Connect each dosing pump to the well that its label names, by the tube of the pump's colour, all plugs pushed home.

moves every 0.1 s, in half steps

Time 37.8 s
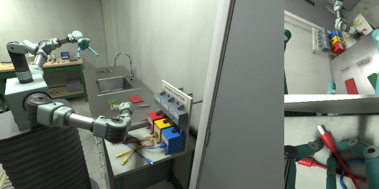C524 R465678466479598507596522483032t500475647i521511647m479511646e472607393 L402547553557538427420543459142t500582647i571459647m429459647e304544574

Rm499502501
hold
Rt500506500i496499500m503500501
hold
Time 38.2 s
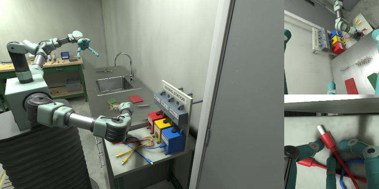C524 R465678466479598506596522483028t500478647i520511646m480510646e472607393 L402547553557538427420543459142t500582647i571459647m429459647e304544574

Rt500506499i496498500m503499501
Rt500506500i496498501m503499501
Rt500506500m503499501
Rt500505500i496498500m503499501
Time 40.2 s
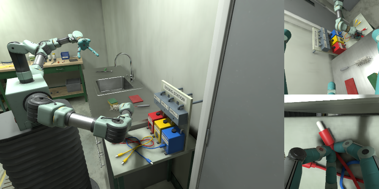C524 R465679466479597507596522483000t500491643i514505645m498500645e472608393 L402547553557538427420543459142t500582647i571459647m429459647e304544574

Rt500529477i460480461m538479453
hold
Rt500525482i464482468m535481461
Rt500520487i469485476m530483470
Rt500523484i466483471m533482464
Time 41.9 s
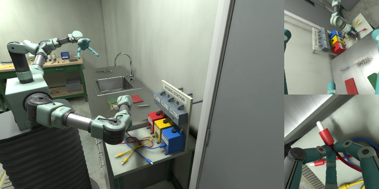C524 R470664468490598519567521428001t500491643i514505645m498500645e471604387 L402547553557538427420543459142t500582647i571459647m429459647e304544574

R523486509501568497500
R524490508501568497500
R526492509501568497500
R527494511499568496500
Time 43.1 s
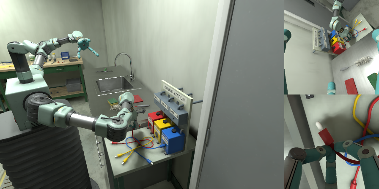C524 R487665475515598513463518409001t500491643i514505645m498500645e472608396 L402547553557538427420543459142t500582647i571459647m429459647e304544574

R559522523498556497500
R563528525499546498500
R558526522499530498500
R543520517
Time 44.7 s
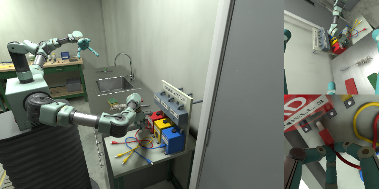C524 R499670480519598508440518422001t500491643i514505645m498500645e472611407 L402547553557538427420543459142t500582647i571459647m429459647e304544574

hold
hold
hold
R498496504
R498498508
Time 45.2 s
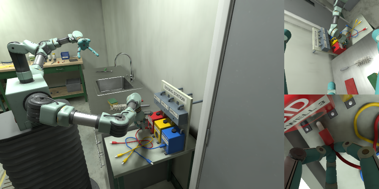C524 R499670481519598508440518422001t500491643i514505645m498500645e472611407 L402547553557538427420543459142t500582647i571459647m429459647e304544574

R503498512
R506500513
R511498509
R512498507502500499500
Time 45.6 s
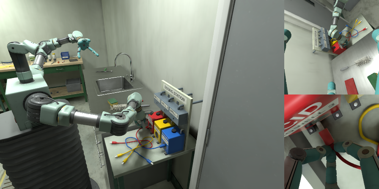C524 R501670483519598508440518422001t500491643i514505645m498500645e473611410 L402547553557538427420543459142t500582647i571459647m429459647e304544574

R511496505
R508496504503502498500
R504496502
Rt500522486i467484474m532482467
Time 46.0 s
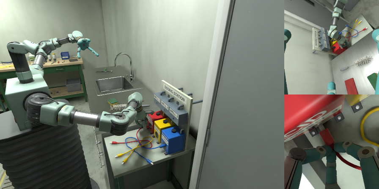C524 R502670484520598509440519422001t500491643i514505645m498500646e472611410 L402547553557538427420543459142t500582647i571459647m429459647e304544574

Rt500525482i464482468m535480461
Rt500527479i461480463m538479455
Rt500528478i460479461m539478452
hold
R504496499501500494500
R511496502506498487500
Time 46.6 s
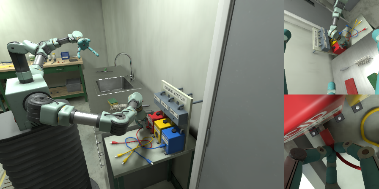C524 R502670484521597509440520423000t500492643i513506645m498501645e472611410 L402547553557538427420543459142t500582647i571459647m429459647e304544574

R518496505507498481500
R523496509507500481500
R528494510507500486500t500524481
R531494513e502492513
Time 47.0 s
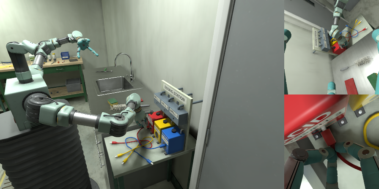C524 R503670485528595512442526423000t500497640i514508645m498503646e472613409 L402547553557538427420543459142t500582647i571459647m429459647e304544574

R534490511i460478460e503486512
hold
Rm539474450
Rt500520483
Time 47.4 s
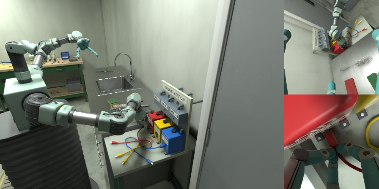C524 R504670486528595512442527423000t500499639i513510646m497505647e472611410 L401547553557537427420543459142t500582647i571459647m429459647e304544574

Rt500517487i463476465m538475457
Rt500514490i467478471m535476463
R524494503t500511493i470480476m532478469
R528498506t500507496i474482481m528480475
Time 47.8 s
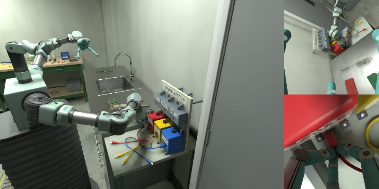C524 R505670486528595512442527423000t500499640i512511646m496506647e472611410 L402547553557538427420543459142t500582647i571459647m429459647e304544574

R533500507t500504498i479484485m524482480
Rt500501500i483486489m521484484
R525498505501500494500t500499501i486487491m518486487
R522498504t500499501i485486491m520485486
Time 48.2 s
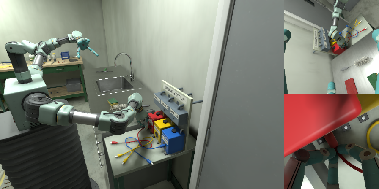C524 R506670486528595512442527423002t500499640i513513646m495507648e472611411 L401547553557538427420543459142t500582647i571459647m429459647e304544574

Rt500500501i484484489m521484484
Rt500501500i482484488m522483483
Rt500502499i481483487m523482482
R517500501t500502499i480482487m525482481
R511500498t500503498i479481486m525481480
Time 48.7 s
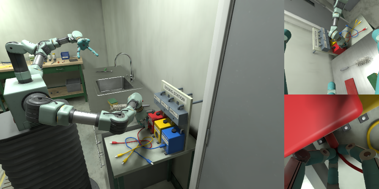C524 R506670486529595512442527423002t500500640i512514646m495507648e473611412 L402547553557538427420543459142t500582647i571459647m429459647e305544574

R504500495t500504498i478481485m526481479
R497500492t500505497i478481484m527481478
R494502492t500506496i477481483m528481477
Rt500508495i476481482m529481476
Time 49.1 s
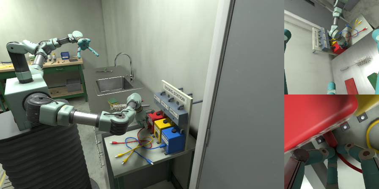C524 R506670486530595512442528423001t500497641i512511646m496504648e473611410 L402547553557538427420543459142t500582647i571459647m429459647e304544574

Rt500506496i479484485m526483479
Rt500506497i479485486m525485481
Rt500507496i478485485m526484479
Rt500508495i477484484m527484478
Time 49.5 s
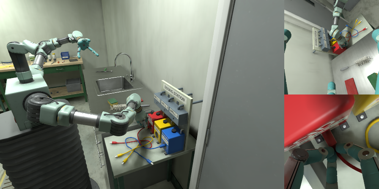C524 R505670485530594513443529423001t500496641i513510646m496503648e473611409 L402547553557538427420543459142t500582647i571459647m429459647e304544574

Rt500509495
R501498497t500503498i483488489m518489485
Rt500492503i495495497m501499495
R499494496t500485505i504500500m488507498
R499490496t500485505i506501500m487509499
R499484496t500485506m487508500
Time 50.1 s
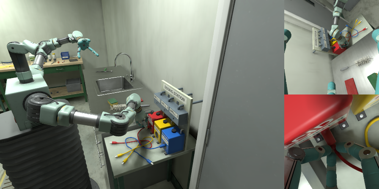C524 R505670485530594513443529423014t500487644i516509646m488507646e473611409 L402547553557538427420543459142t500582647i571459647m429459647e304544574

R498482494t500490503m494504500
Rt500497501m498501501
hold
Rt500501499m501499500
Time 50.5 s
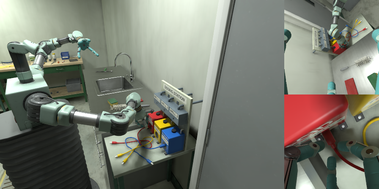C524 R505668485531594513443529423027t500478647i518510646m481511647e473610408 L402547553557538427420543459142t500582647i571459647m429459647e304544574

hold
Rt500501500
hold
hold
hold
R498498497
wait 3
R498494497t500496499i503502500m497502500
R495486496
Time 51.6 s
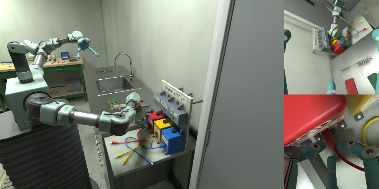C524 R505668485530594513443529423027t500478647i519511646m482510646e473610408 L402547553557538427420543459142t500582647i571459647m429459647e304544574

R489472495t500497500
R481456489500502500500
R464444478498512501500
R448438462495524503500
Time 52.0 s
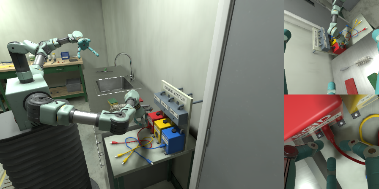C524 R502663483531594512441529424033t500475647i521512646m479512646e473606406 L402547553557538427420543459142t500582647i571459647m429459647e304544574

R439438445490542507500e508446490
R435444428488558511500e507444488
R441450415486568512500e505446482
R449458406486574514500
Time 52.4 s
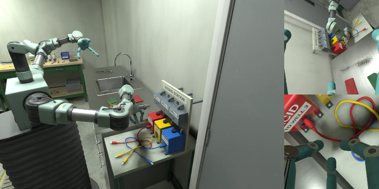C524 R493654473528596499422522442033t500475647i521512646m479512646e474598403 L402547553557538427420543459142t500582647i571459647m429459647e304544574

R458466401487576516500
R464472399488576518500
R469478396491576518500e494474448
R473484395492574520500
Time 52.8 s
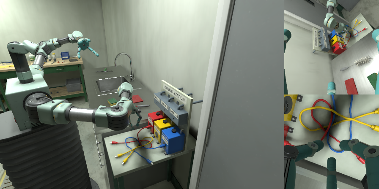C524 R486649457515597483403511478033t500475647i521512646m479512646e474593396 L402547553557538427420543459142t500582647i571459647m429459647e304544574

R478494395494574521500
R479504396497574521500
R482520397499574520500
R486538399501572519500
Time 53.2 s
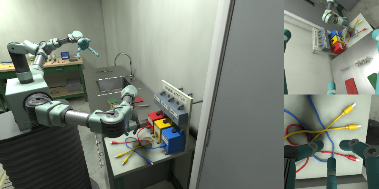C524 R482649440496598479402500519033t500475647i521512646m479512646e471594383 L402547553557538427420543459142t500582647i571459647m429459647e304545574

R488564410501562516500
R491584425502550513500
R492584448501534509500
R495570467
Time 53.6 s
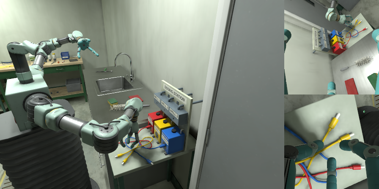C524 R480661427482597483413492549033t500475647i521512646m479512646e466601371 L402547552557538427420543459142t500582647i571459647m429459647e304545574

R497542485
R497518492500502500500
hold
R497498499
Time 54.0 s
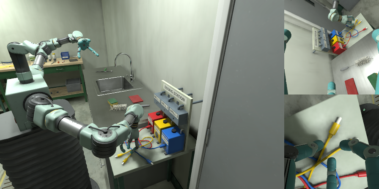C524 R480667425480597484415491552033t500475647i521512646m479512646e465603369 L402547553557538427420543459142t500582647i571459647m429459647e304545574

hold
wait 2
R497510495
R493522490
R489540483
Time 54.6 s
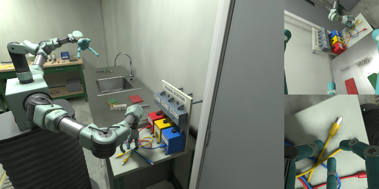C524 R480668425480597484415491552033t500475647i521512646m479512646e465604369 L402547553557538427420543459142t500582647i571459647m429459647e304545574

R486550483
R487550484
R491544489
R496530493
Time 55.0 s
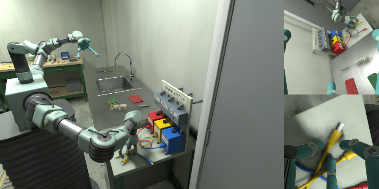C524 R478676422480597484415491551033t500475647i521512646m479512646e463607367 L402547552557538427420543459142t500582647i571459647m429459647e304545574

R498520497
R498510497
Rm498500501
hold
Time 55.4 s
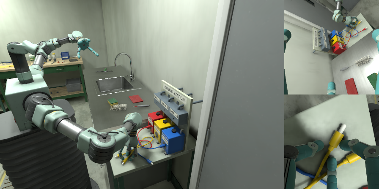C524 R478678422481597484415492552032t500476646i521512646m481512646e463608367 L402547553557538427420543459142t500582647i571459647m429459647e304545574

hold
Rt500504500i497498500m501498501
Ri496498500m502498501
Rt500504500
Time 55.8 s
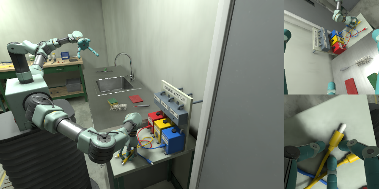C524 R478678422481597484415492552026t500479646i519511646m483511646e463608367 L402547553557538427420543459142t500582647i571459647m429459647e304545574

Rt500504500i496498500m502498501
Rt500504500i496498500m502498501
Rt500504500i496498500m502498501
Rt500504501i496497500m502498501
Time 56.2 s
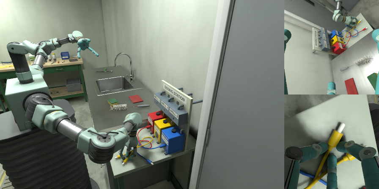C524 R478678422481597484415492552017t500484646i515509647m486509646e463608367 L402547553557538427420543459142t500582647i571459647m429459647e304545574

Rt500504501i500499500m502498501
Rt500498501m502498501
Rt500497500m503497501
Rm503497501
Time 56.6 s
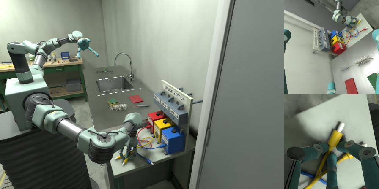C524 R478678422481597484415492552015t500484646i516509647m490507646e463608367 L402547553557538427420543459142t500582647i571459647m429459647e304545574

Rm503497500
Rm504497500
Rm504497500
R498504497m504497500
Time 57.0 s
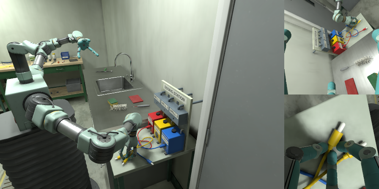C524 R478678422481597484415492552012t500484646i516509647m494505647e463608367 L402547553557538427420543459142t500582647i571459647m429459647e304545574

Rm504497500
Rm504496500
Rm505496500
Rt500505498i492495496m508494495
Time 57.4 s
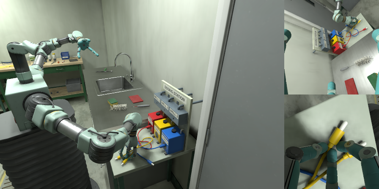C524 R478678422481597484415492552009t500484646i515509647m497503648e463608367 L402547553557538427420543459142t500582647i571459647m429459647e304545574

Rt500507498i490494496m508494494
Rt500508497i490495496m509494493
Ri493496496m510493492
Rt500508497i493496496m511492492
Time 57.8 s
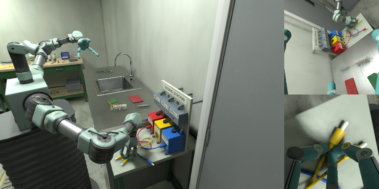C524 R478679422481597484415492552003t500486645i509505644m498503647e463608367 L402547553557538427420543459142t500582647i571459647m429459647e304545574

Rt500509496i492495495m512491491
Ri491495495m513490490
Rt500510495i490494494m514490489
Rt500511495i489494493m515489488
